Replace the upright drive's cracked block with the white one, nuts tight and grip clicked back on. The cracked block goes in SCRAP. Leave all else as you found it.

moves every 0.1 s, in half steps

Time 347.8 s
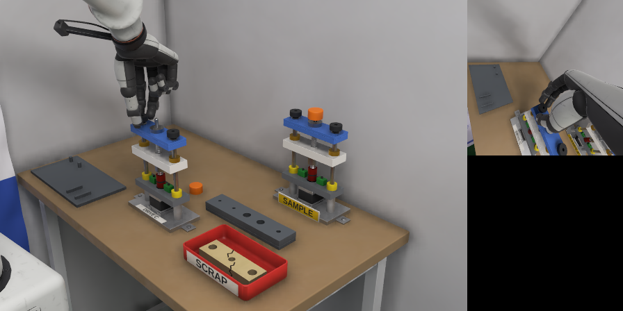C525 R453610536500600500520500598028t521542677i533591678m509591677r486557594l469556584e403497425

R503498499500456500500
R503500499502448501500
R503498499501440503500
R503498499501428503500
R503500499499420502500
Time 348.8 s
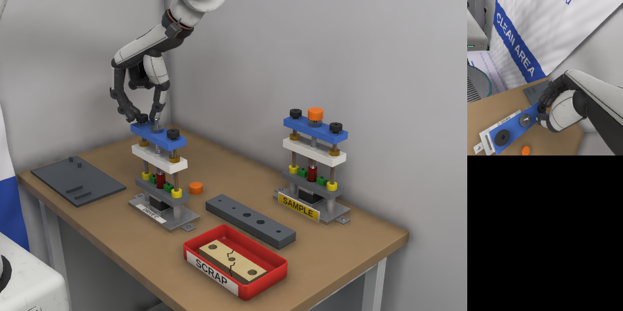C525 R454609537501600502405500530027t521542677i533591678m509591677r486557594l469556584e428509455

R501500498495450502500
R500500496496478500500t500505500i500495500m500496500
R500500496t500502499i500498499m500499499
Rt501511497i499494498m500496498r500500498l501500498
Rt502520493i499490496m500492496r500500496l501501496
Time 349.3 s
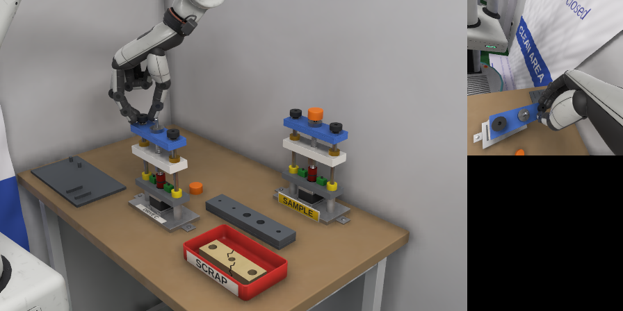C525 R454609537500600500400500507017t521548676i534587678m509587677r486557593l470556583e430513461

Rt503524492i498488496m499489496r500500496
Ri498488496m499490496r500500496l501501496
R499498497500508500500m499490496r500500496l501501497
R497498496500536500500i498488496r500500496l500501497
R498498495500566500500r500501496l500501497
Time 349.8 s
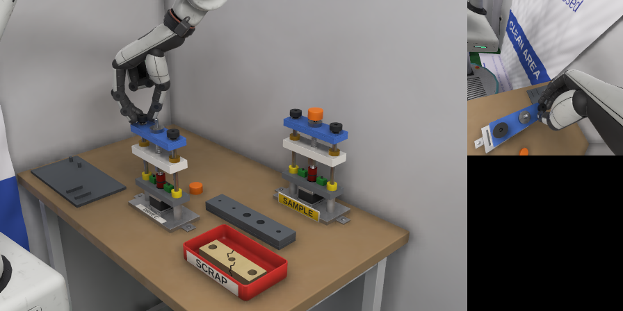C525 R455610537500600499403500525014t520550676i534586678m508583676r486557586l470558577e429512458

R498496495501590498500m500493497r499501496l500501497
R497496494501602498500
R496496495503604499500r499501496l500501497
R496496495504598497500
R496496495504588497500
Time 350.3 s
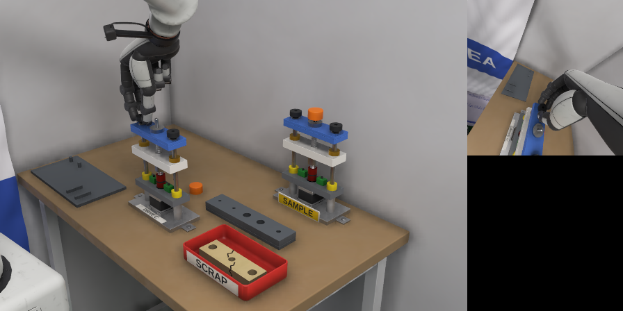C525 R454610536499600499460501592014t519550676i534586677m508584676r486559581l469559573e416500439

R495496497504580497500t505523492r500502499l500500499
R497496498502568497500
R497496498502558497500
R496496500502550497500t506523492r500502499
R497496501501544498500
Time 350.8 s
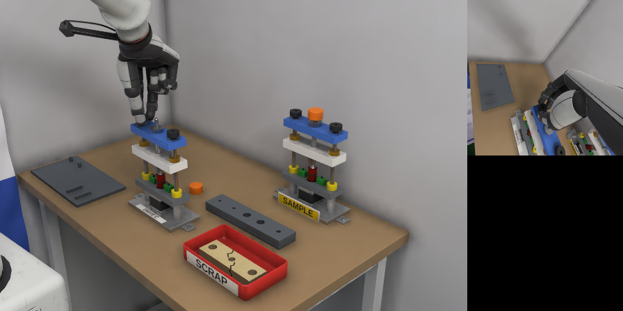C525 R454610536499600500516501599013t519550676i534586677m508584677r486561580l469559572e405497427

R497496501501538498500
R497496501501536498500
R497496501501532498500
R497496501499530497500
R497496501499528497500
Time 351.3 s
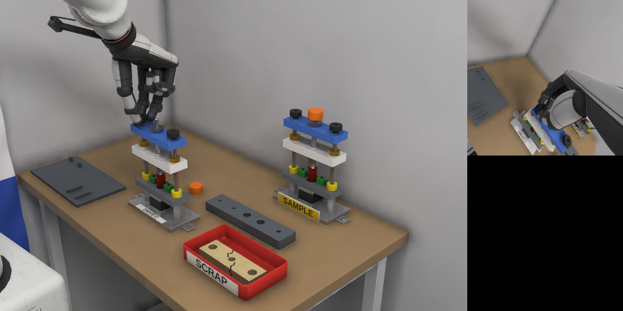C525 R453610536499600500544501590013t520550676i534586677m508584677r486561579l469559572e402497423

R497496501501530498500
R497496501501532498500
R499496502500532500500
R498496503498536499500t506522492i497488496
R498496503498544499500
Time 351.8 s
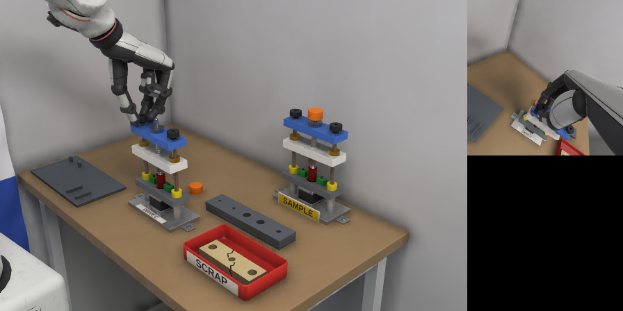C525 R453610536499600500572501570013t521551676i534586677m508585677r486561579l469559572e401497424

R498496503499552497500
R498496503499566497500
R498496503499580497500
R500496504499590497500
R502496505498596499500
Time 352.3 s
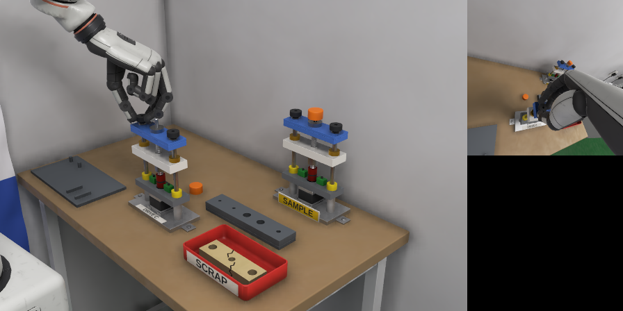C525 R453610536500600501600500506013t522551676i534586678m508584677r486561579l469559572e403498436

R503496504498600499500
R503496504498604499500
R504496505498608499500
R505496503497608501500
R506496501499608502500
